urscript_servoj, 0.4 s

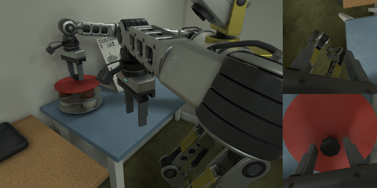R joints 95 20 -85 52 -91 99 -20, 586 -171 148, -1 -1 -100, 79 -61 0, 51. L joints 120 57 -100 128 -67 92 -81, 322 196 182, 0 0 -100, 48 -88 0, 60. Torso joints 349. Base. Camera 317 615 463, -2 -89 -46, -100 3 0
servoj([1.6666, 0.3463, -1.4769, 0.9043, -1.5807, 1.7335, -0.3573]) # right
rq_move(137) # right
servoj([2.0984, 0.9919, -1.7397, 2.2280, -1.1731, 1.6131, -1.4198]) # left
rq_move(117) # left
set_torso([0.349])
set_base([0.000, 0.000, 0.0000])

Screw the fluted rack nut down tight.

servoj([1.6672, 0.3470, -1.4780, 0.9026, -1.5822, 1.7320, -0.6174]) # right
set_base([0.000, 0.000, -0.0001])
